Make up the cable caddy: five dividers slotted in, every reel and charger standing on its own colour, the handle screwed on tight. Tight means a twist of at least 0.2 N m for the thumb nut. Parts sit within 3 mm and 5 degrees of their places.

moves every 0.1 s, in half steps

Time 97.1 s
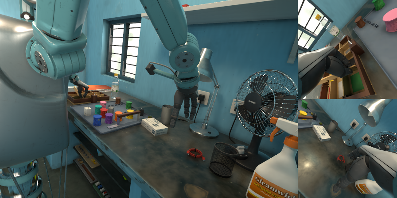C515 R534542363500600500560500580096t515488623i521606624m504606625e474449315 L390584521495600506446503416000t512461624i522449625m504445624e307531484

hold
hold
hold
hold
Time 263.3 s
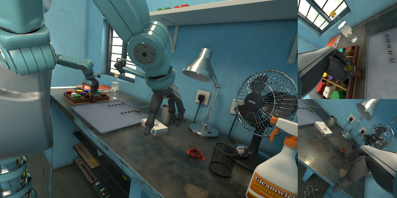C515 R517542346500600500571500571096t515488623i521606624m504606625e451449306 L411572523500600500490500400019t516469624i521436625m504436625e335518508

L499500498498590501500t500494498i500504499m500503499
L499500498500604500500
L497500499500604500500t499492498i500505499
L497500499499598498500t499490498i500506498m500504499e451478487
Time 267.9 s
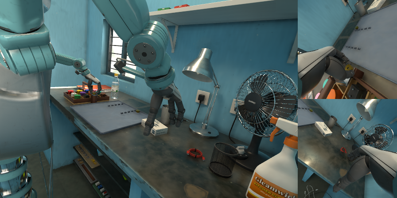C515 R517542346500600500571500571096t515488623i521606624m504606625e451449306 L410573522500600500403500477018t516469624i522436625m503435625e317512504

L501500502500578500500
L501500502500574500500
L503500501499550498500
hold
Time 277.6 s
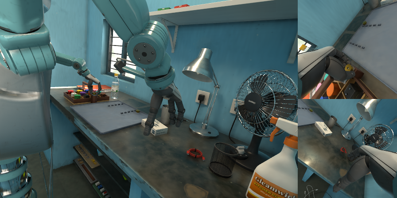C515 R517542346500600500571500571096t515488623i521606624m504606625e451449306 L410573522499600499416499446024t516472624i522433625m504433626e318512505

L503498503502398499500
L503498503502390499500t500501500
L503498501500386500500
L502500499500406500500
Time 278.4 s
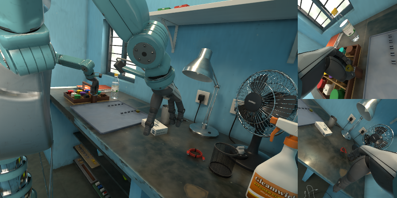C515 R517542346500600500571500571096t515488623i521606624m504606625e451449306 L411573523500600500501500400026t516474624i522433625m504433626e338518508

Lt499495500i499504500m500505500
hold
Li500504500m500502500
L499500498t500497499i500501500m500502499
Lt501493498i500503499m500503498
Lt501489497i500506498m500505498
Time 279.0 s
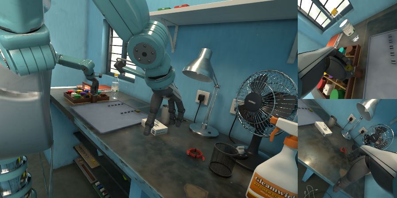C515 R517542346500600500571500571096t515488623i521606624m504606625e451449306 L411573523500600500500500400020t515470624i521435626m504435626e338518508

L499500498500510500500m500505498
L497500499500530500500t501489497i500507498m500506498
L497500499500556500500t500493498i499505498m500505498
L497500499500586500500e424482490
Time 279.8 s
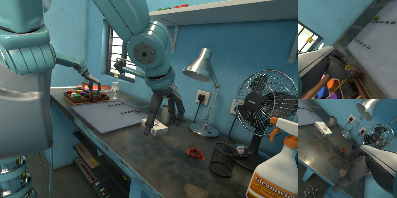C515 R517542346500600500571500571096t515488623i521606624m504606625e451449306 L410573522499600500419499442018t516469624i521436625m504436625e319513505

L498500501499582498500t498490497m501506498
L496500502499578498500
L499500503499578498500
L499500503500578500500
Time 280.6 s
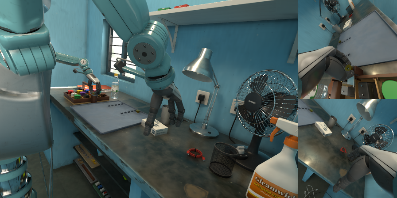C515 R517542346500600500571500571096t515488623i521606624m504606625e451449306 L410573522500600500404500528018t516469624i521437625m504436625e322514506

Lt499491498i500505499m500505499
L500498500500492500500t499495499i500503499m500503499
L500498500500472500500t500499500i500501500m500501500
L501500502500452500500t500500499i500499500m500499500
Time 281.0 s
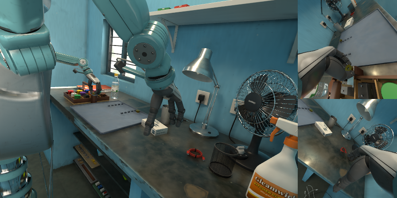C515 R517542346500600500571500571096t515488623i521606624m504606625e451449306 L410573522500600500402500519019t515470624i522437625m504435626e321513506

L501500502500434500500t500501500i500498500m500499500
L500502500500426500500t500501500i500498500m500498500
L501500497500422500500m500499499
L502500499500418500500
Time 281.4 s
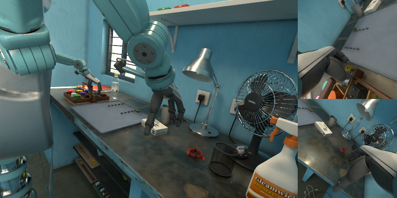C515 R517542346500600500571500571096t515488623i521606624m504606625e451449306 L410573522499600500405499469023t515472624i522434625m504433626e317512504

L503500501500416500500
L503500501500406500500i499500499
L503500501502394499500
L503498503502388499500
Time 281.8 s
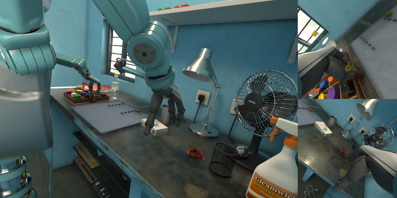C515 R517542346500600500571500571096t515488623i521606624m504606625e451449306 L410573522500600500446499416024t515472624i521433624m504433625e324515506

L503498501502388499500i500501500e596516515
L500500500500420500500
L500500500501464502500i500501501
hold
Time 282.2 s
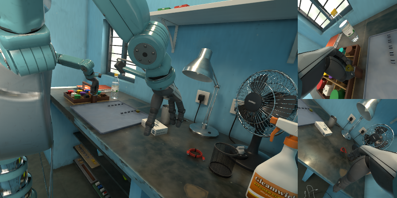C515 R517542346500600500571500571096t515488623i521606624m504606625e451449306 L411573523501600500500500400024t515472624i521434625m504433625e338517508

Li500501500
Li500499500
Lt500496500m500504500
L500502500
Lt500499500m500499500
Lt500497499i500503499m500500499
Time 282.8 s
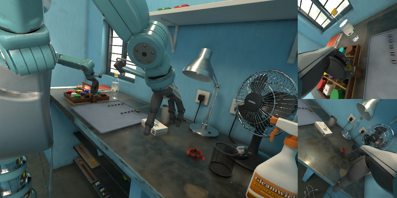C515 R517542346500600500571500571096t515488623i521606624m504606625e451449306 L411573523500600500500500400022t515471624i521433625m504434625e338517508

Lt500492498i500505499m500502499
Li500505499m500503499
L500500500500514500500t500494498
L500500500500536500500t501494498m500503499
L497500499500566500500
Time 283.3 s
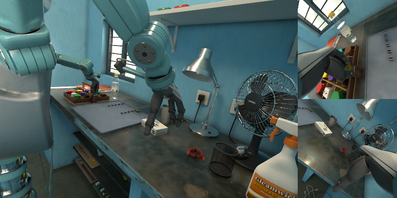C515 R517542346500600500571500571096t515488623i521606624m504606625e451449306 L411573522500600500488500401019t516469624i521435625m504434625e335517508

L497500499500592500500
L497500499499604498500t499493498i500504499m501503499
L497500499497604499500t498491498i500505499e432474484
L497500499498598501500m501504499
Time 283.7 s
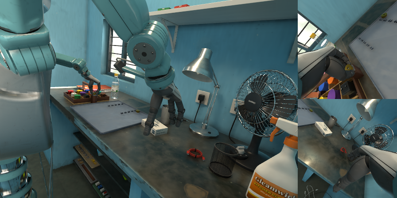C515 R517542346500600500571500571096t515488623i521606624m504606625e451449306 L410573522499600500426499432018t517468624i521435625m504435625e320513505

L498500501500588500500
L498500501499580498500
L499500503499578498500i499505499
L499500503499578498500
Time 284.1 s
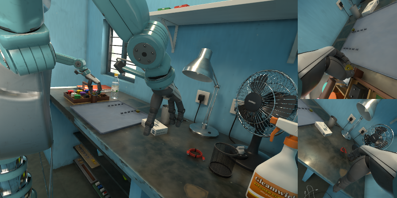C515 R517542346500600500571500571096t515488623i521606624m504606625e451449306 L410573522499600500401499487018t516468624i521436625m504435625e317512505

L499500503500578500500
L501500502500558500500
L501500502499528498500
hold
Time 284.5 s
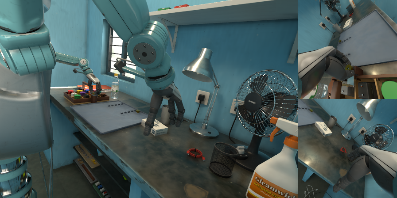C515 R517542346500600500571500571096t515488623i521606624m504606625e451449306 L410573522500600499404500526018t516469624i521436625m504435625e322514506

hold
L503500501501498502500i500504499m500503499
L502500499501480502500t499496499i500502500m500502500
L502500499502458499500t500501500i500499500m500499500
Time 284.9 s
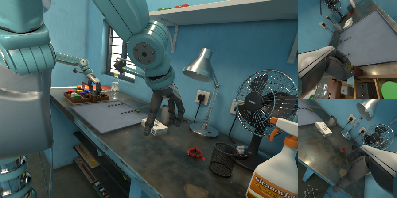C515 R517542346500600500571500571096t515488623i521606624m504606625e451448306 L410573522500600500402500521019t516469624i521436625m504435625e321513506

L501502502500440500500
L501502502500428500500t501501500i500498500m500498500
L500502500500422500500i500498500
L499500498500420500500t500501500
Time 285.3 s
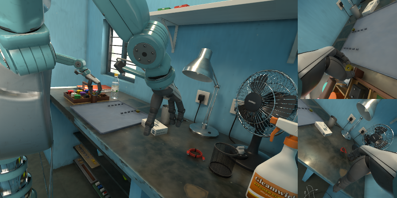C515 R517542346500600500571500571096t515488623i521606624m504606625e451449306 L410573522500600500404500473023t516472624i521433625m504433625e317512504

L501500497500418500500m500501500
L503498501500410500500m500501500
L501498502500398500500
L501500502502388499500m500501499e573516518
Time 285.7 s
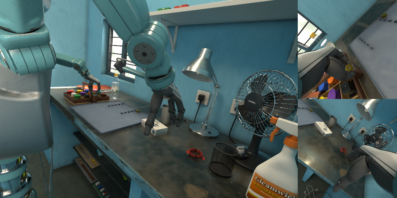C515 R517542346500600500571500571096t515488623i521606624m504606625e451448306 L410573522499600499441499420024t516472624i521432625m504433625e322515506

L503500501502386499500
L502500499502406499500i499502500
L499500498501450502500
Lt500501500i500501500
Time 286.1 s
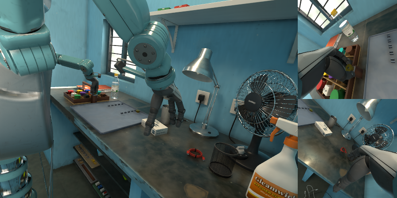C515 R517542346500600500571500571096t515488623i521606624m504606625e451449306 L410573522501600500500500400024t516472624i521433626m504433625e337518508

hold
hold
Lt499495500m500504501
Lt499495500
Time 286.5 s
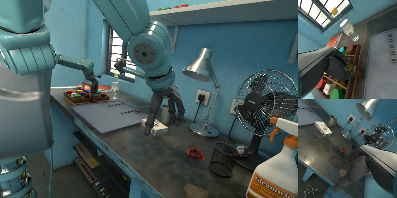C515 R517542346500600500571500571096t515488623i521606624m504606625e451449306 L410573522500600500500500400022t516471624i521432626m504435625e338518508

Lt499495500m500504500
Lt500497499i500504499m500501499
Lt501489496i499510497m500503498
Lt502481493i499515496m500506497
Lt502480492i499515495m500507497
Lt501486496i500511497m500505498
L500498500500508500500t501488496
L500498500500524500500m501504499
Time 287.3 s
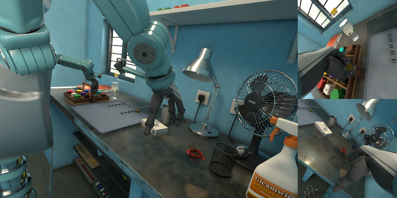C515 R517542346500600500571500571096t515488623i521606624m504606625e451449306 L410573522500600500498500400018t516468624i522434625m504436625e337518508

L500498500500536500500
L500500500500540500500e462486497
L500500500499542498500
L500498500499542498500
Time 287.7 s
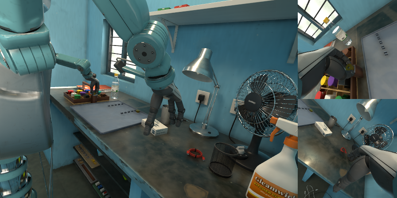C515 R517542346500600500571500571096t515488623i521606624m504606625e451448306 L410573522500600500470500405018t516468624i522434625m504436625e330516507

L500498500500542500500
L500500500500542500500
L500500500500534500500
L500498500500518500500
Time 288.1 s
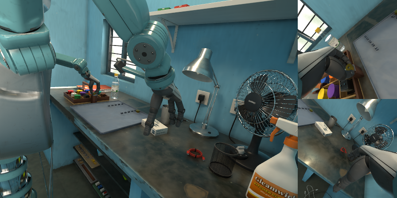C515 R517542346500600500571500571096t515488623i521606624m504606625e452448306 L410573523500600500444500417018t516469624i522434625m504436625e323515506

hold
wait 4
L501498497
hold
hold
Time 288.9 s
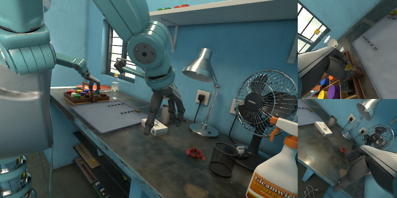C515 R517542346500600500571500571096t515488623i521606624m504606625e452448306 L410573523500600500442500418018t516469624i522434625m504436625e323515506

L499498498500520500500t501485495i498511497m500505498
L500498500500538500500t501483494i498513496
L500498500499546498500t502481493i499514495m500506497
L500498500499546498500t501487496i499510497m501504498
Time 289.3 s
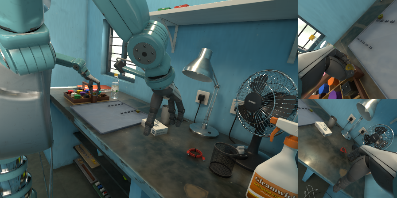C515 R517542346500600500571500571096t515488623i521606624m504606625e451448306 L410573522500600500426500433018t516468624i521434625m504437625e319514505

L500498500500546500500
L500496500500546500500
L500498500500546500500
L500498500500546500500
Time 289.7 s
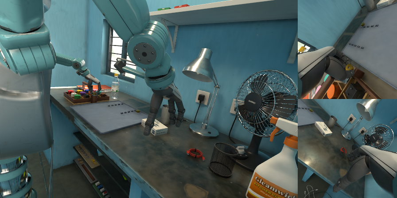C515 R517542346500600500571500571096t515488623i521606624m504606625e452448306 L410573523500600500408500461018t516469624i521434625m504436625e316513504

L500498500500546500500
L502498499500544500500e506490504
L501498497500528500500
L501496497500512500500
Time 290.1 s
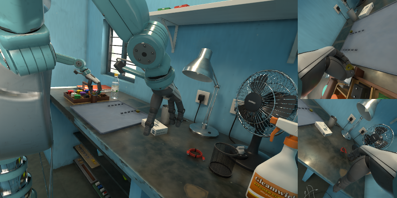C515 R517542346500600500571500571096t515488623i521606624m504606625e451449306 L410573523500600500401500488018t517469624i521434625m504436625e317512505

Lt499485495i500511497m500505498
L501498497t499482494i500512496
L501498497500502500500t500480493i499514496m501506498
L499498498500514500500i499513496
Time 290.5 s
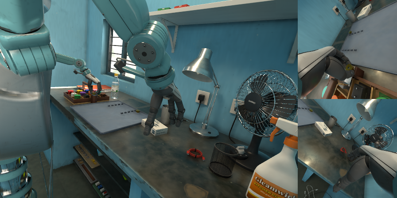C515 R517542346500600500571500571096t515488623i521606624m504606625e451449306 L410573523500600500400500490018t516469624i521435625m504436625e317512505

L500498500501526502500
L500498500501532502500
L502498499500534500500t499487496i499509497m500504498
L501498497499536498500
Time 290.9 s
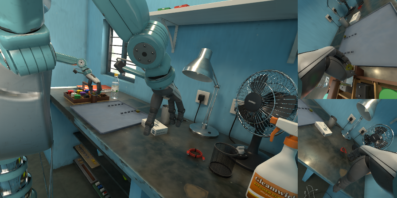C515 R517542346500600500571500571096t515488623i521606624m504606625e451449306 L410573523500600500401500512018t517469624i521435625m504436625e320513505

L501498497500534500500t499484495i499510497m500505498
L500498500500522500500t499482494i500510497m501506498
Lt498486496i500507498m501504499
Lt498484495i500508498m501505499
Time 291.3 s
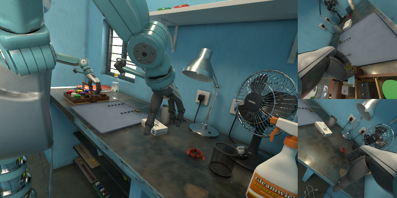C515 R517542346500600500571500571096t515488623i521606624m504606625e451449306 L410573523501600499404501528018t517469624i521436625m504436625e322514506

Lt498482494i500510497m500506498
Lt498485495i500508498m500505498
Lt499495499i500503499m500501499
Lt500501500i500499500m500499500
Lt500501500i500498500m500498500
Lt500502500i500498500m500498500
hold
L500500500500496500500
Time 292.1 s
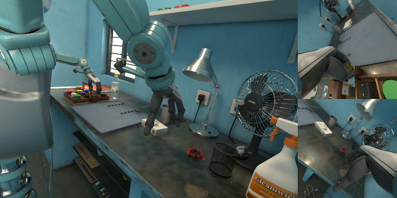C515 R517542346500600500571500571096t515488623i521606624m504606625e451449306 L410572523501600500404501528023t517472624i521434625m504434625e322514506

L500502500500478500500i499501500
L500502500501458502500
L497500499501440502500i500501500
L497500499500428500500
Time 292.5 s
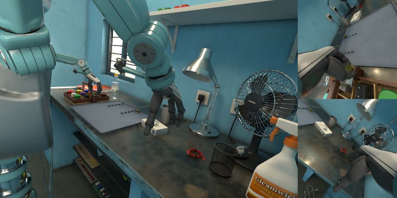C515 R517542346500600500571500571096t515488623i521606624m504606625e451449306 L410573523499600500400499500024t517472624i521434625m504433625e318512505

L499500498500422500500
L500500500500418500500i500502500
L500500500500414500500i499503499
L502500499502406499500
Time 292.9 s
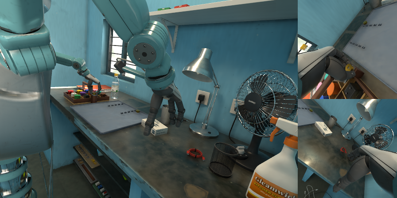C515 R517542346500600500571500571096t515488623i521606624m504606625e451449306 L410573522499600499417499445024t517472624i521433625m504433625e317513505

L500500500502396499500
L499500503502388499500m501501500
L499500503500386500500i500503499e594516516
L502498499500410500500i500504499
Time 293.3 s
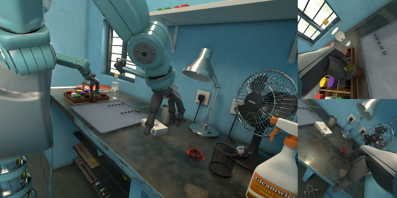C515 R517542346500600500571500571096t515488623i521606624m504606625e451449306 L410573523501600500480500402024t517472624i521434625m505433625e332516508

L501500497501454502500
Lm499500500
Li500504500
hold
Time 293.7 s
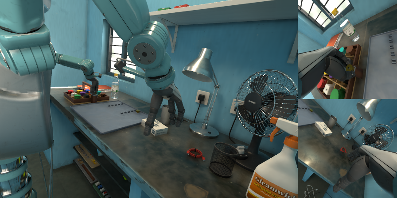C515 R517542346500600500571500571096t515488623i521606624m504606625e451449306 L410572523501600501501501400024t517472624i521434625m504433625e338517508

Lt498495500i500498500m500505500
L497502497
Li500498500m500501500
Lt500495498i499506499m500502498
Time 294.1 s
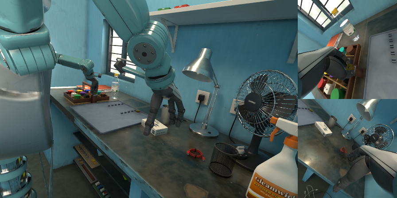C515 R517542346500600500571500571096t515488623i521606624m504606625e451449306 L410572522500600500500500400020t516469624i521432625m504435626e338517508

Lt500490497i499511498m500504498
Lt500487496i499513497m500506498
Lt501485495i499513496
Lt501483494i499514496m500505498
L499500498500510500500t501481493i499515495m501506497
L497500499500526500500
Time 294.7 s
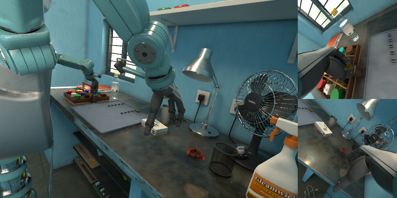C515 R517542346500600500571500571096t515488623i521606624m504606625e451449306 L410573522500600500498500400018t516467624i521434625m504436625e337517508

L497500499500538500500m501506498
L497500499500542500500
L500500500500542500500
L500500500498542501500
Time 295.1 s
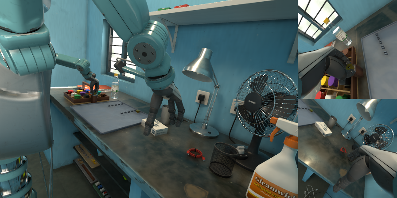C515 R517542346500600500571500571096t515488623i521606624m504606625e451449306 L410573522500600501470501405017t519467624i521433625m504437625e329516507

L500500500498542501500
L502500499499544498500t497482493i500516495e465484494
L501500497499534498500
L499500498500516500500t495483494
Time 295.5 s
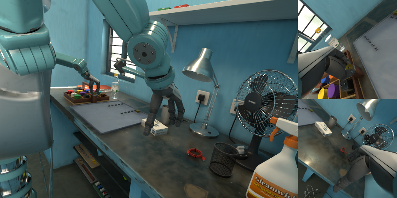C515 R517542346500600500571500571096t515488623i521606624m504606625e451449306 L410573522500600500444500417017t520467623i522434625m504436625e323514506

L500500500500504500500
hold
hold
L500500500500516500500
L500500500500532500500t494483494i499514496
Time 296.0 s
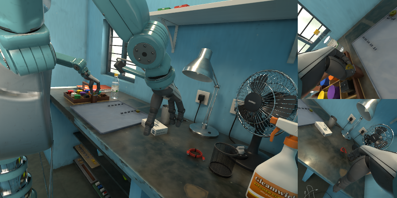C515 R517542346500600500571500571096t515488623i521606624m504606625e451449306 L410573522500600500439500421016t520467624i522435625m504436625e322514506

L498500501500538500500
L498500501500538500500
L498500501500538500500
L498500501500538500500t493483494
